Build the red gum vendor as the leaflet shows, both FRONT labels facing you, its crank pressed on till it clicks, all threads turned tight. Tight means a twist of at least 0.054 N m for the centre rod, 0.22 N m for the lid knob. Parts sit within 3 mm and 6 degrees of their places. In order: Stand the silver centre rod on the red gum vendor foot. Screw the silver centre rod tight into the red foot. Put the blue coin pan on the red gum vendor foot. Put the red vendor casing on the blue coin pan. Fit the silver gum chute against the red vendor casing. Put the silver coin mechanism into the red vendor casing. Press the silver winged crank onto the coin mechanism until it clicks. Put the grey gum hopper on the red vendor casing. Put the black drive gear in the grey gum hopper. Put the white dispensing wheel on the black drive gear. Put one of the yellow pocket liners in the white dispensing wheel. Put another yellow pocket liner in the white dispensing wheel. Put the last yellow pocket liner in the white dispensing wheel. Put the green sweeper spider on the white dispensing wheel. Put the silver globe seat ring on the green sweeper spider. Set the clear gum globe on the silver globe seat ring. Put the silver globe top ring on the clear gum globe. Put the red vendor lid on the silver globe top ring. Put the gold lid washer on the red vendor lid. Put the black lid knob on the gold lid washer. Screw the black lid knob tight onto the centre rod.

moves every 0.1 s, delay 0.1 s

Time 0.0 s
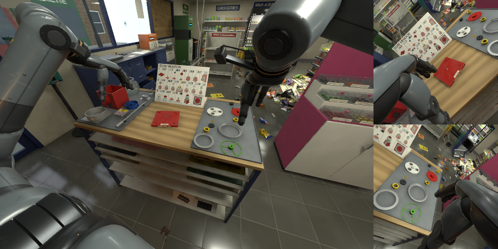C538 R544548329500600499545501589096t517487622i529606624m506607625r482607621e604520256 L436547361500600500454500411096t517513622i529394623m506393625r482393621e386561286 E527538

hold
B499500503
B497500511
B494500523
L498500499 B491500535
R497499499 L497500498 B488499546
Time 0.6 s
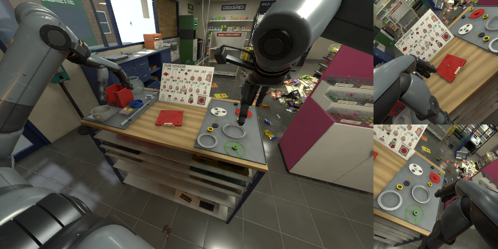C538 R544548329500600499545501589096t517487622i529606624m506607625r482607621e604520255 L436547361500600500454500411096t517513622i529394623m506393625r482393621e387561288 E527538

L497500498 B485499554
B483499560
R499499499 L499499498 B482499565
L500499499 B480499572
B479498577
